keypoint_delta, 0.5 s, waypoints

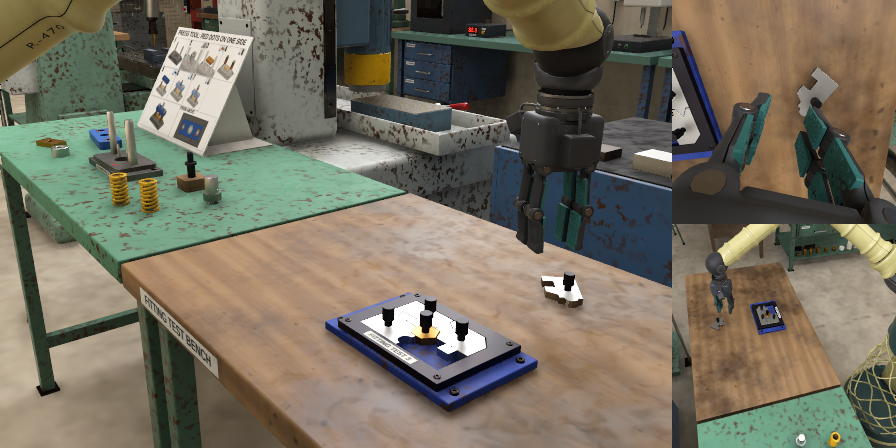R 264 304 790, -1 100 -1, 98 1 20, 39. Camera 406, 0 35 94, 100 1 0

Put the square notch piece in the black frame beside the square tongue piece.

R538520524503502497501500507
